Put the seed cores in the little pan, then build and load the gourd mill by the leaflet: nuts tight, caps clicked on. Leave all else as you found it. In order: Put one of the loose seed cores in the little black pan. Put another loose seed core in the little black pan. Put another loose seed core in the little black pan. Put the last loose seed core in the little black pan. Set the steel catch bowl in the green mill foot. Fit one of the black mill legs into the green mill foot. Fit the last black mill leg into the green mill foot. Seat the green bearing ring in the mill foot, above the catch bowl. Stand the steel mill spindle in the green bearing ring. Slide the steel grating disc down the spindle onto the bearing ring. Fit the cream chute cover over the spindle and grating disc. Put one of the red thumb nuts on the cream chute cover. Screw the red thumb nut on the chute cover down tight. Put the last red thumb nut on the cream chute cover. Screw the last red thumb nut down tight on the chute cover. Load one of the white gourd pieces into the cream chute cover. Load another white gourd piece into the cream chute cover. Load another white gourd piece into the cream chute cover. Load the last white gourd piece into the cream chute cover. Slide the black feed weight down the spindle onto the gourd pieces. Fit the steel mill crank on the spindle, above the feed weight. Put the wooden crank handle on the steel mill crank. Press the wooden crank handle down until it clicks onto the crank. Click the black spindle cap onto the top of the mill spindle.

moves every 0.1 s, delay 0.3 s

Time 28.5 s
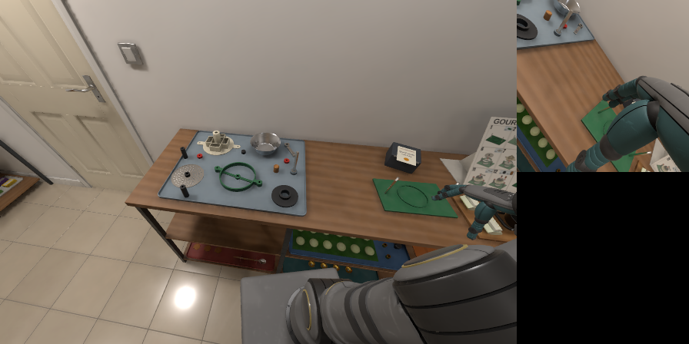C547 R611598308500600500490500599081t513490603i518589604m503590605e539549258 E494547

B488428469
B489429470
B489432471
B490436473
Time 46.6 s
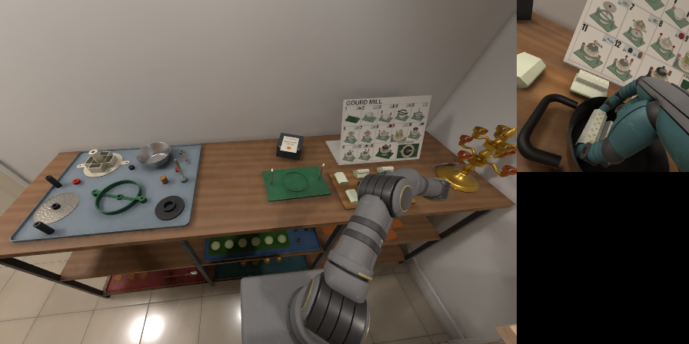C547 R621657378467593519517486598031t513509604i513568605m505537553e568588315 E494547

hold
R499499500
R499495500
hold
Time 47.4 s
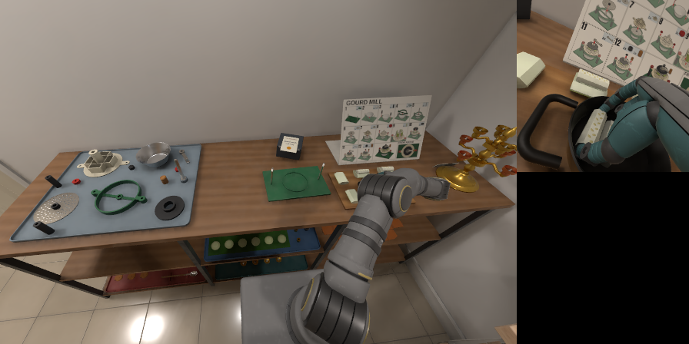C547 R621657378467593518518487598031t513509604i513568605m505537553e569588315 E494547

R500503500499500500500
R500507500
hold
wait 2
R499499501
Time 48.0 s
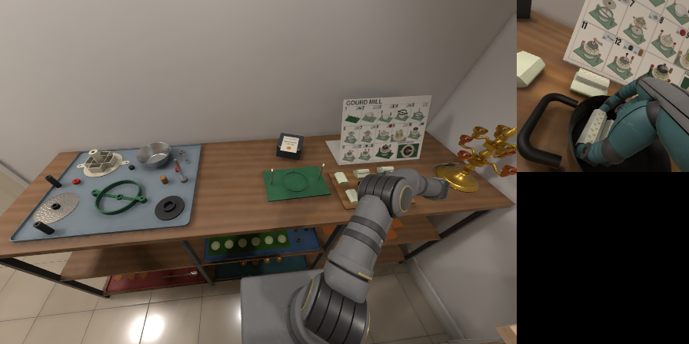C547 R621658378467593518518488598031t513509604i513568605m505537553e569589316 E494547

R499495501
hold
R500496500
hold
hold
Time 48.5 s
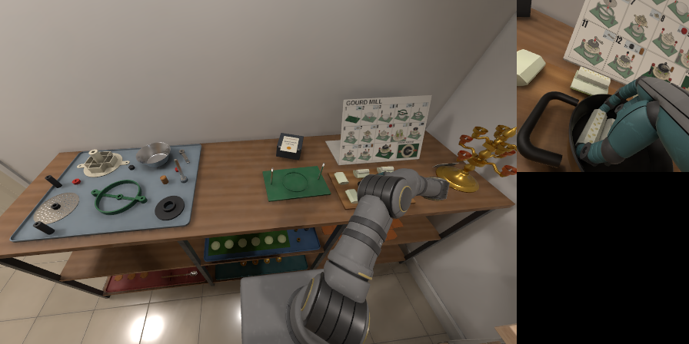C547 R621658378467593517518488598031t513509604i513568605m505537553e569589316 E494547

R500503500500500501500
R500506500
R500506500
hold
hold
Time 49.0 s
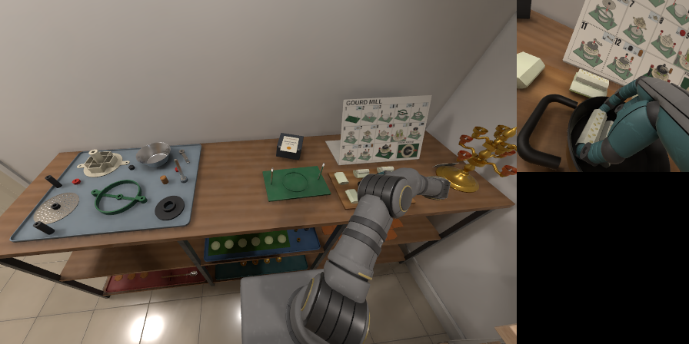C547 R621657378467593518518488598031t513509604i513568605m505537553e569588315 E494547

R499498500
R499495500
R499494500
hold
hold
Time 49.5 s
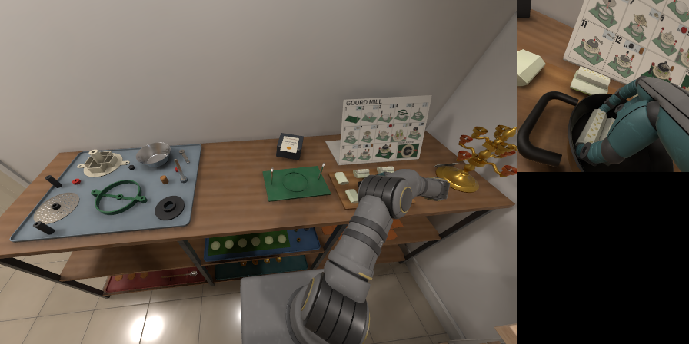C547 R622658378466592517518488598031t513509604i513568605m505537553e569589315 E494547

hold
R500504501
R500507501
R500507501
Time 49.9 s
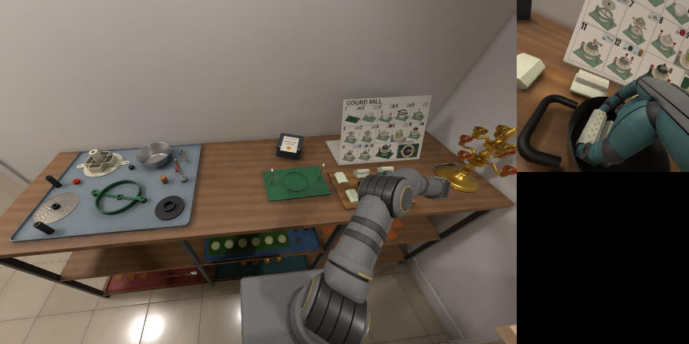C547 R621657378466592517518488598031t513509604i513568605m505537553e569588315 E494547

hold
hold
R499498500
R499495500
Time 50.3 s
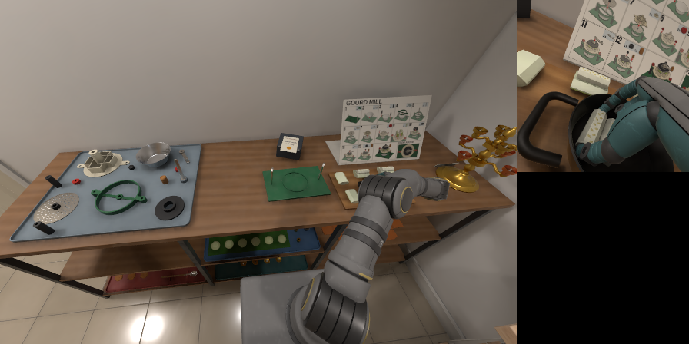C547 R622658378466592518518488598031t513509604i513568605m505537553e569589315 E494547

hold
R500496500
hold
hold
hold
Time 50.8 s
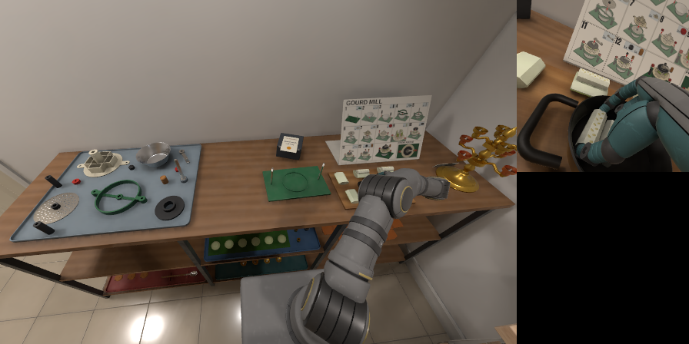C547 R621657378466592517518488598031t513509604i513568605m505537553e569588315 E494547

R500503501500500499500
R499507500
R499507500
hold
hold
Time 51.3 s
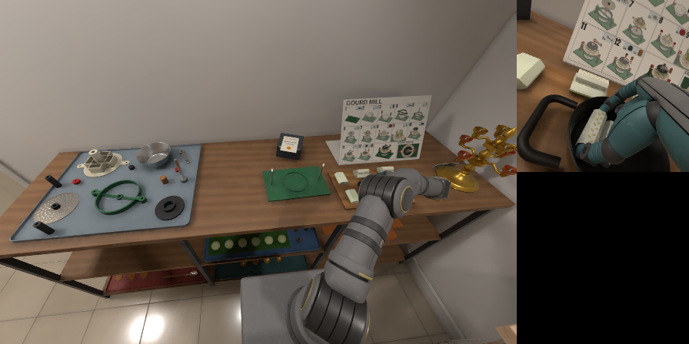C547 R621657378466592518518488598031t513509604i513568605m505537553e569588315 E494547

R500499500
R500495500
hold
hold
hold
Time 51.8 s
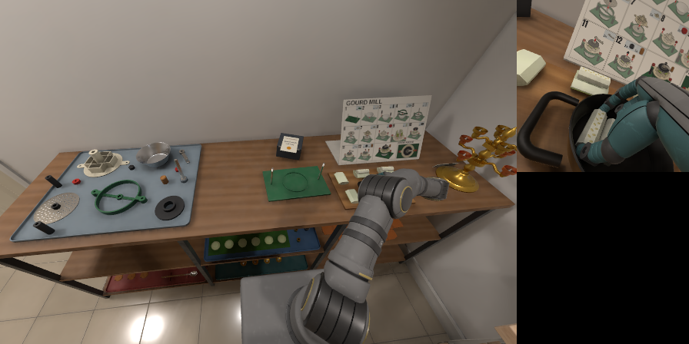C547 R621658378467593517518488598031t513509604i513568605m505537553e569589315 E494547

R500499501
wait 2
R499503500
R499506500
R499506500
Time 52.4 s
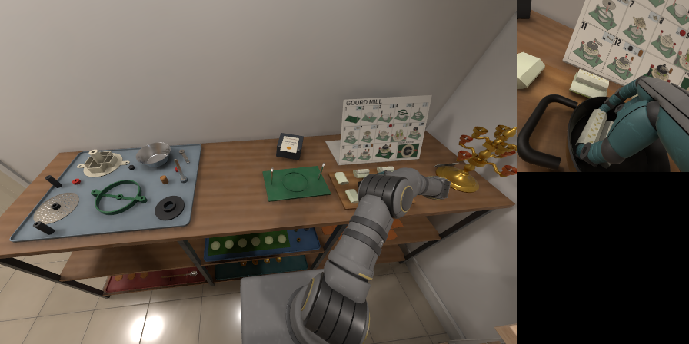C547 R621657378467593517518488598031t513509604i513568605m505537553e569588315 E494547

hold
R500502500
hold
hold
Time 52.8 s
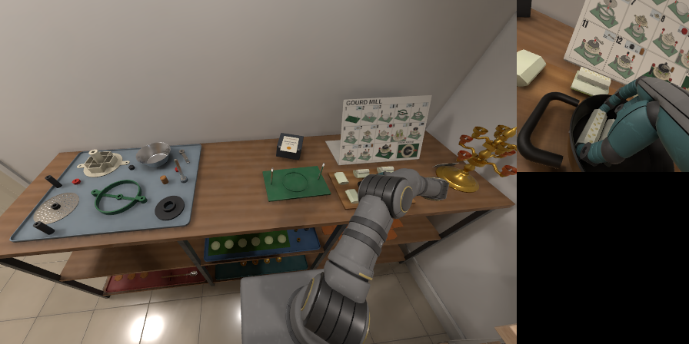C547 R621658378467593517518488598031t513509604i513568605m505537553e569589315 E494547

R500498500
R500495500e497499502
R500494500
hold
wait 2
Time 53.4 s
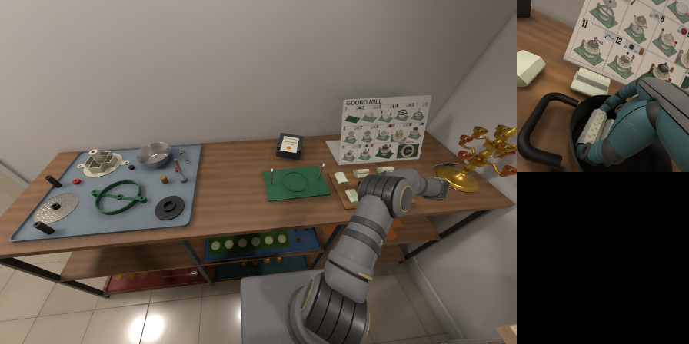C547 R621657378467593517518488598031t513509604i513568605m505537553e569589315 E494547

R499504500
R499507500
R500507500
hold
hold
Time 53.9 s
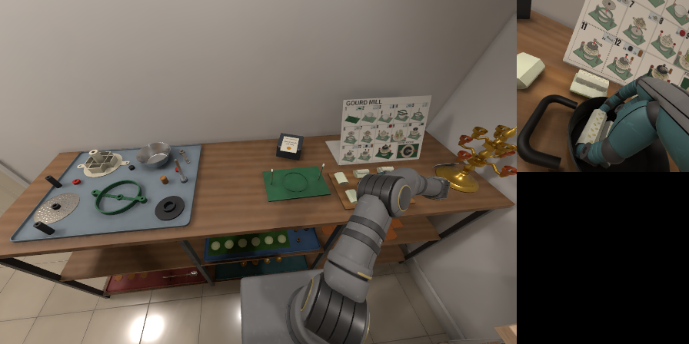C547 R621657378467593517518488598031t513509604i513568605m505537553e568589316 E494547

hold
R499498500
R499495500
hold
R500496500
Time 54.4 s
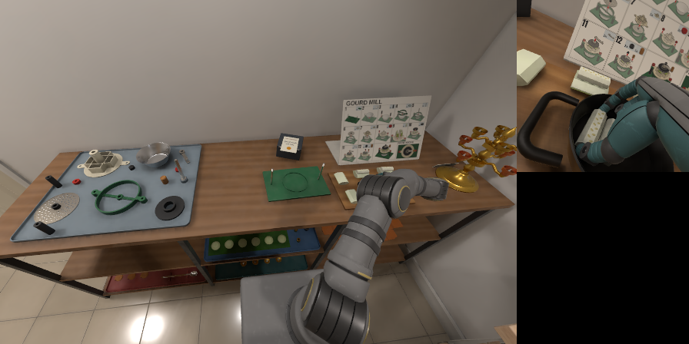C547 R621658378467593517518488598031t514509604i513568605m505537553e569589316 E494547

hold
hold
hold
R500503501
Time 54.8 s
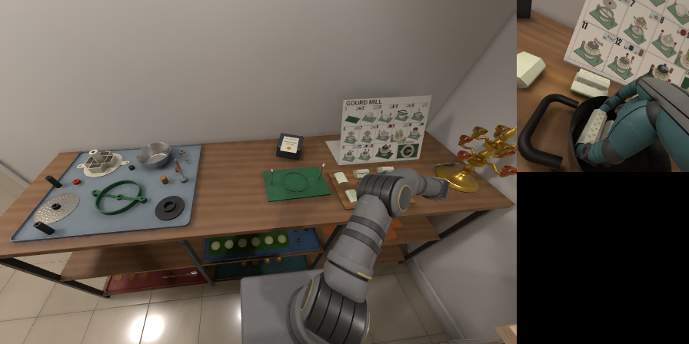C547 R621657378467593517518488598031t513509604i513568605m505537553e568589316 E494547

R500507501501500501500
hold
R500504500
hold
hold
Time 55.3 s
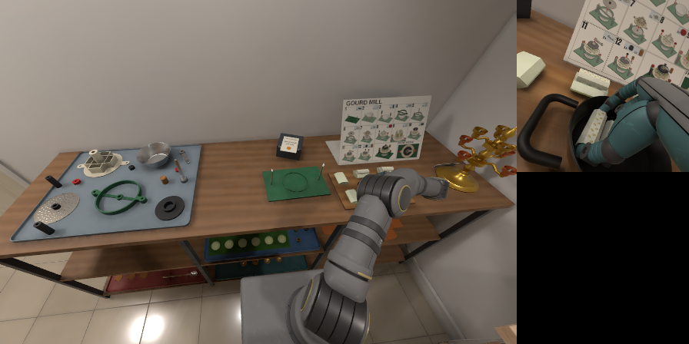C547 R621658378466593518518488598031t513509604i513568605m505537553e569589316 E494547

R500499500
R500495500
hold
R499495500
hold
R500499500
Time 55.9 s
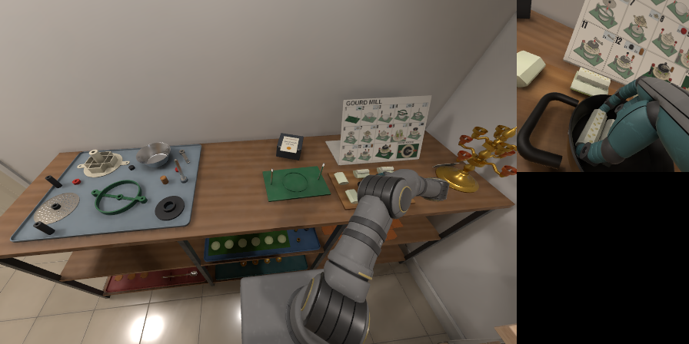C547 R621658378466592518518488598031t513509604i513568605m505537553e569589316 E494547

hold
R500501500
R500504500
R500507500499500499500
R500507500
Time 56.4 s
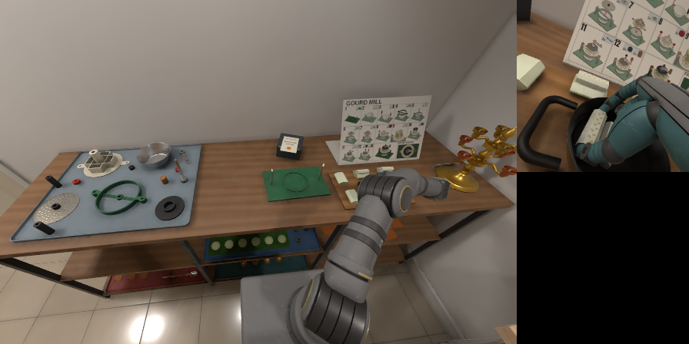C547 R621657378466592518518487598031t513509604i513568605m505537553e569589315 E494547

hold
hold
R499499500
R499495500
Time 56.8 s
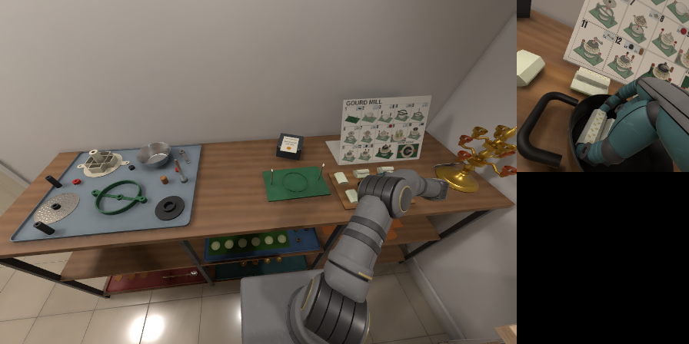C547 R621658378467593518518488598031t513509604i513568605m505537553e569589316 E494547

hold
hold
R500498501
hold
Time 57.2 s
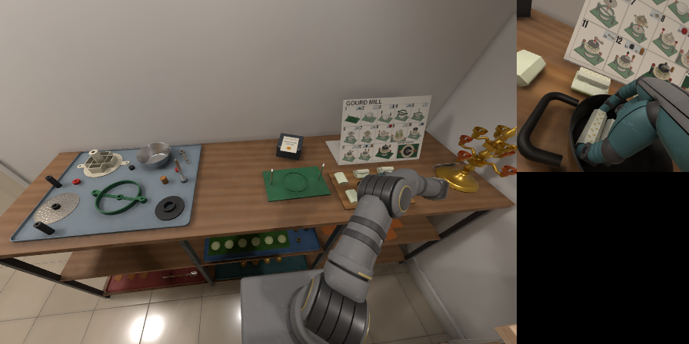C547 R621658378467593517518488598031t513509604i513568605m505537553e569589316 E494547

Rt501512499
R500500500
R500504500
R500507500
hold
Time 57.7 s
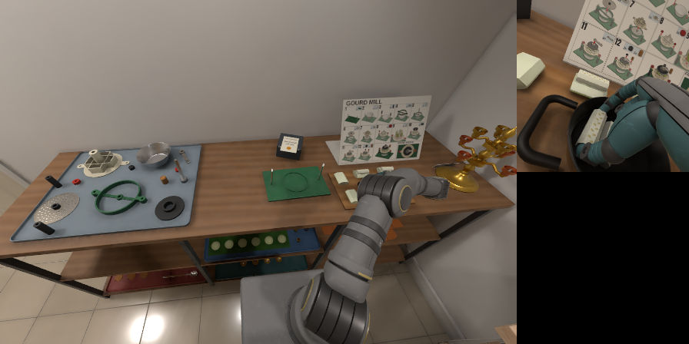C547 R621657378467593517518488598031t513509604i513568605m505537553e569588316 E494547

R500503500
hold
hold
R500499500
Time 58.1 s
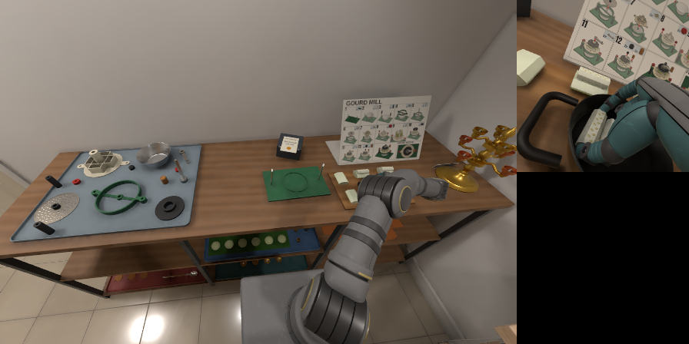C547 R621658378467593517518488598031t514509604i513568605m505537553e569589316 E494547

R499495500
hold
R499495500501500500500
R500498500
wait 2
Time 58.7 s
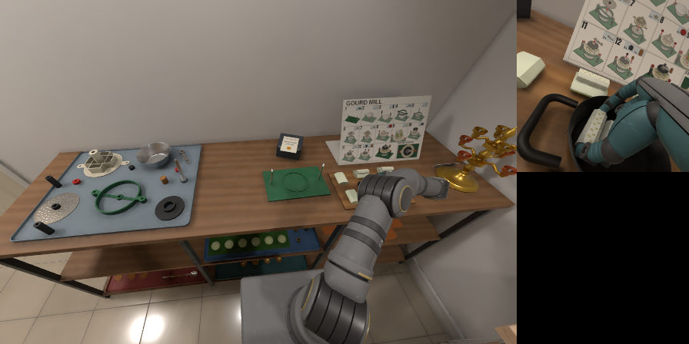C547 R621657378467593517518488598031t514509604i513568605m505537553e569589315 E494547

R500504500
R500507500500499500500
R500507500
hold
hold
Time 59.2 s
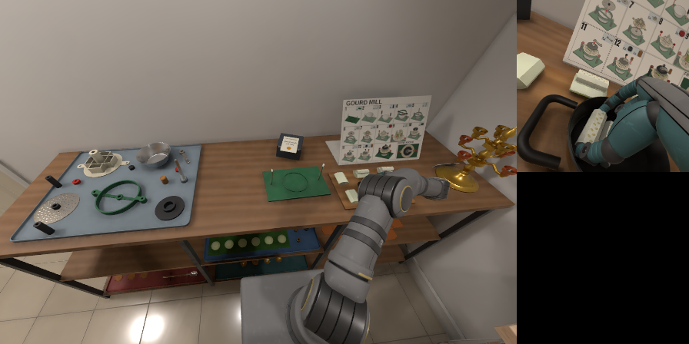C547 R621657378467593518518487598031t514509604i513568605m505537553e569588315 E494547

R499499501
R499495501
hold
hold
R500498500
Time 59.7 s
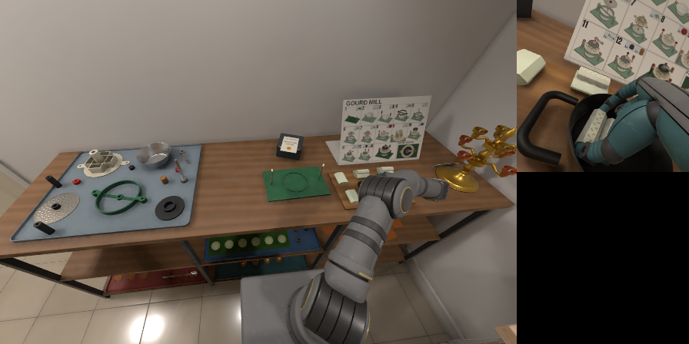C547 R622658378466593518517488598031t514509604i513568605m505537553e569589315 E494547

hold
hold
hold
hold
R499504500
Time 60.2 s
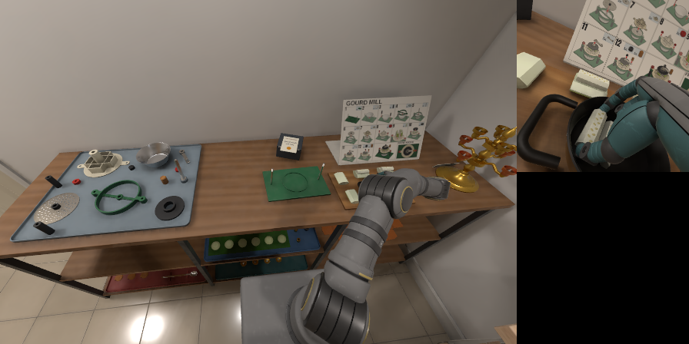C547 R621657378466593518517487598031t514509604i513568605m505537553e569589315 E494547

R499507500499500499500
R499507500
hold
hold
R500501500t499509499i501491499
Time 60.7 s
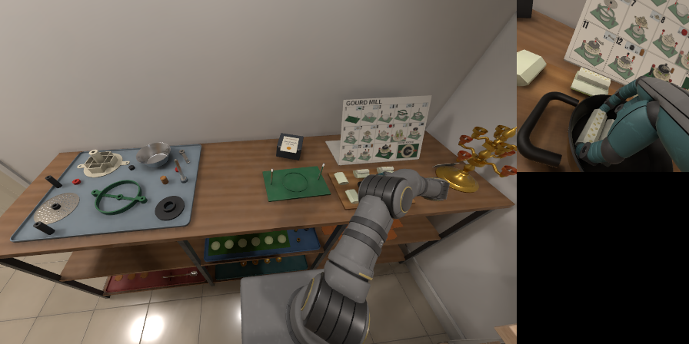C547 R621658378467593517517488598031t514509604i513568605m505537553e569589315 E494547

Rt500503500i500497500
R500500500t500499500i500501500
Rt500498500i500501500
Rt500498500i500501500
Rt500497500i500502500
Rt500496500i500502500
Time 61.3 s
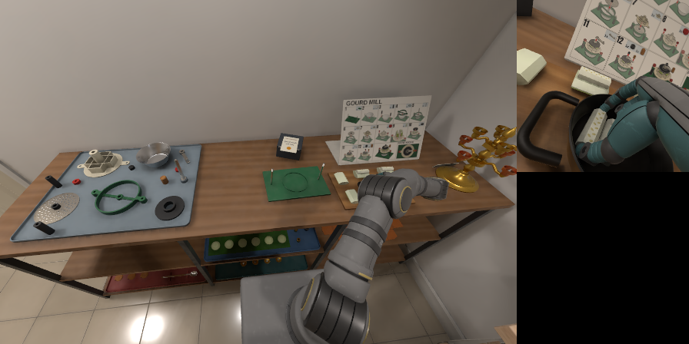C547 R621658378467593517517488598032t514509604i513569605m505537553e569589316 E494547

R500499500i500502500
R503491498t499496500
R506482497
R509474495e501495497
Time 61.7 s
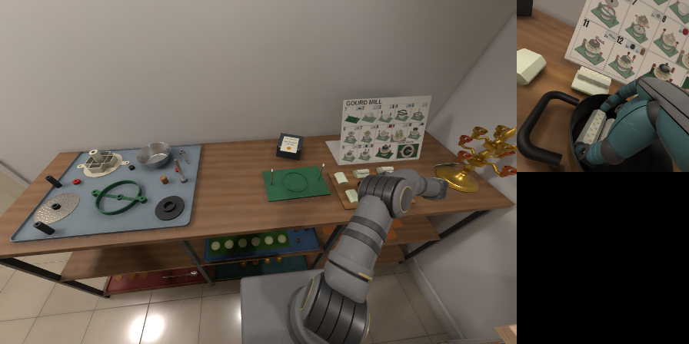C547 R621658378467593517517488598036t514506604i513572605m505537553e569589315 E494547

R509473496t500501500m500499505
R506481497m500499506
R503490498t499502500m500500507
Rm500500505
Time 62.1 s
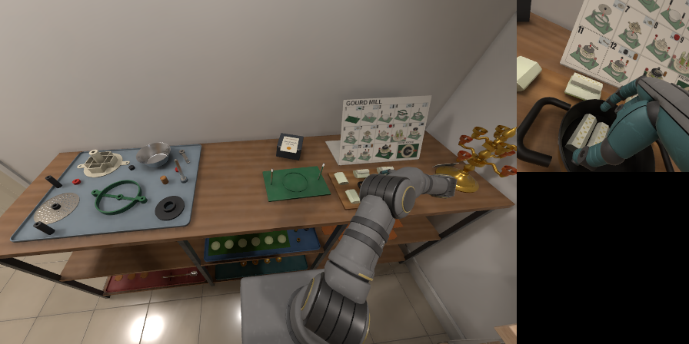C547 R624652377467593517517488598039t513503604i513573605m505537553e569587315 E494547

Rm500500504
Rt500501500
R499499501500501500500t500498500i500503500
R497493505500508498500t500497500i500504500
R495488510499516496500
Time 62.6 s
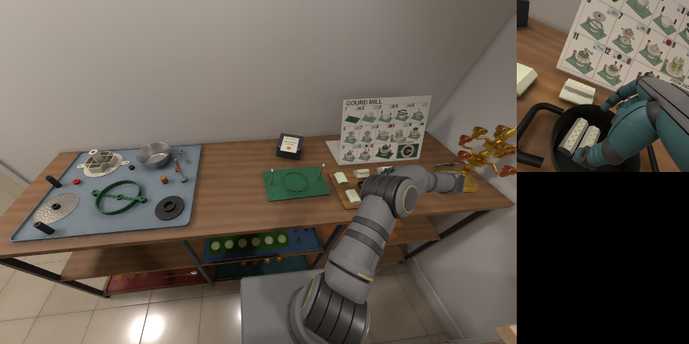C547 R625649376467593517517488598037t513505604i513573605m505536562e569587314 E494547

R492486514497525494500
R490489517495530493500
R488494519494533492500
R488497520494535492500
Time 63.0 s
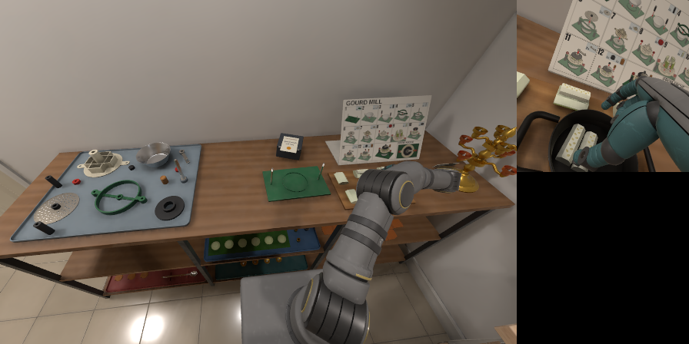C547 R624646378472594520527488595041t513503604i513576605m505536562e566583314 E494547

R489499520493535492500e449502515
R489500520493535493500e448517521
R489500521492535493500e448535527
R489498523492535493500e454551528
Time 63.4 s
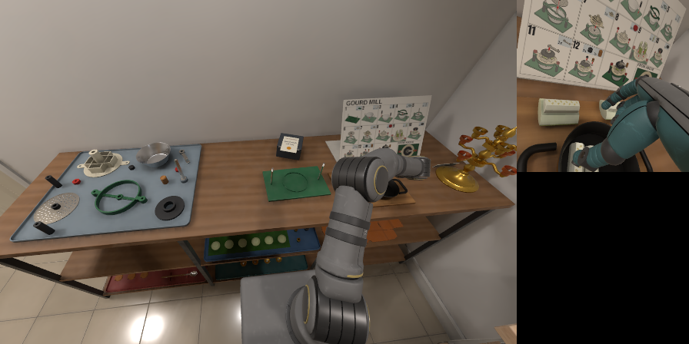C547 R621645385488597521561490578041t513502604i513577605m505536562e550576317 E494547

R490499524492535494500
R489502523491535494500
R490507520492532495500
R492510516493527496500
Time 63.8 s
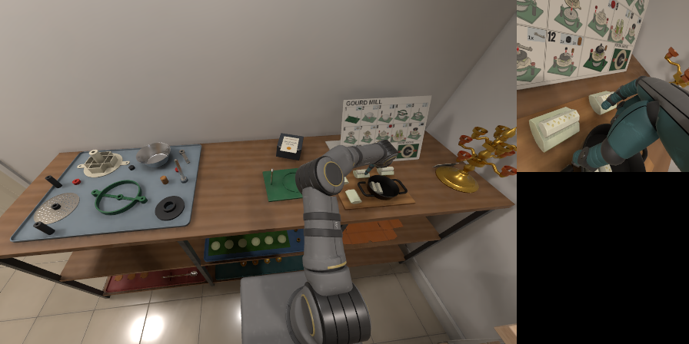C547 R618645391502599514587491548041t513502604i513577605m505536562e533585324 E494547

R496509510496518498500
hold
hold
hold
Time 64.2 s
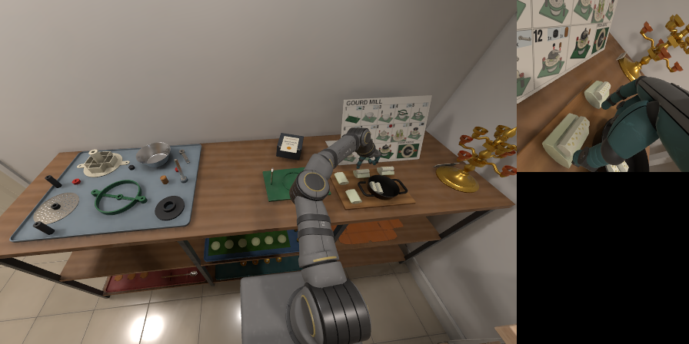C547 R615646398510599502598490515041t513502604i513577605m505536562e532603330 E494547

hold
R500506499
R501513498
R502518498
R502517499t500503500i500496500
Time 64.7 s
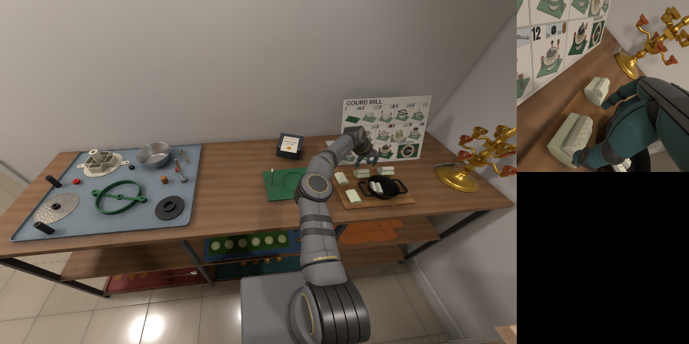C547 R615647398511599501599489510041t513502604i513577605m505536562e535606331 E494547

R501513500t500505500i500494500
R501507500t500505500i500494500
Rt500504500i500494500
Rt500504500i500494500
